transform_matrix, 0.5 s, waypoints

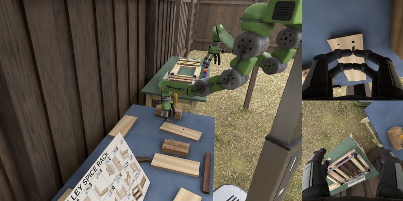R 601 -241 364, 6 1 -100, -3 100 1, 126, tips 18 -74 147, 18 74 147, -18 74 147, -18 -74 147. L 511 242 56, -20 -5 -98, 24 -97 0, 3, tips 18 10 131, 18 -9 131, -18 -6 129, -18 6 129. Base. Camera -386 1067 790, 72 -54 -43, -58 -81 3
right matrix: -0.998 -0.029 0.057 0.601 -0.028 1.000 0.007 -0.241 -0.057 0.005 -0.998 0.364; gripper: 0.126; thumb: 0.018 -0.074 0.147; index: 0.018 0.074 0.147; middle: -0.018 0.074 0.147; ring: -0.018 -0.074 0.147
left matrix: 0.948 0.243 -0.204 0.511 0.236 -0.970 -0.054 0.242 -0.211 0.003 -0.977 0.056; gripper: 0.003; thumb: 0.018 0.010 0.131; index: 0.018 -0.009 0.131; middle: -0.018 -0.006 0.129; ring: -0.018 0.006 0.129
base: 0.000 0.000 0.000

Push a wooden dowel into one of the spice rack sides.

right matrix: -0.998 -0.027 0.059 0.601 -0.027 1.000 0.001 -0.241 -0.059 -0.001 -0.998 0.364
left matrix: 0.948 0.243 -0.204 0.514 0.237 -0.970 -0.054 0.244 -0.211 0.003 -0.977 0.047; gripper: 0.000; thumb: 0.018 0.006 0.129; index: 0.018 -0.004 0.128; middle: -0.018 -0.002 0.127; ring: -0.018 0.002 0.127
